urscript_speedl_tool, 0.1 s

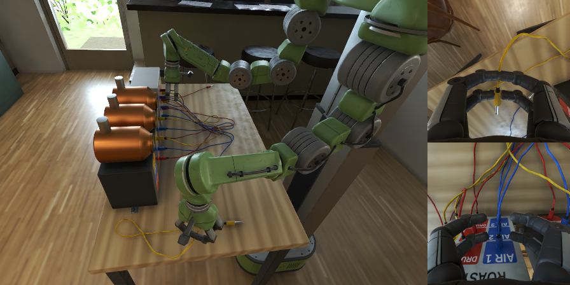R -164 533 919, -6 100 -1, 11 0 -99, 36, tips 18 -26 131, 18 26 130, -18 26 130, -18 -26 130. L -5 579 286, 2 100 3, -93 0 37, 0, tips 18 6 130, 18 -5 130, -18 -13 128, -18 10 128. Base. Camera 672, 4 66 75, 100 -6 0

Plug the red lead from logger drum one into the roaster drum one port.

speedl(in_tool([0.088, -0.046, -0.032, 0.03, -0.02, 0.35]), a=5) # right
rq_move(187) # right
set_thumb([0.000, 0.000, 0.000]) # right
set_index([0.000, 0.000, 0.000]) # right
set_middle([0.000, 0.000, 0.000]) # right
set_ring([0.000, 0.000, 0.000]) # right
speedl(in_tool([-0.001, -0.003, -0.001, 0.00, 0.00, 0.00]), a=5) # left
rq_move(255) # left
set_thumb([0.000, 0.000, 0.000]) # left
set_index([0.000, 0.000, 0.000]) # left
set_middle([0.000, 0.000, 0.000]) # left
set_ring([0.000, 0.000, 0.000]) # left
set_base([0.000, 0.000, 0.00])
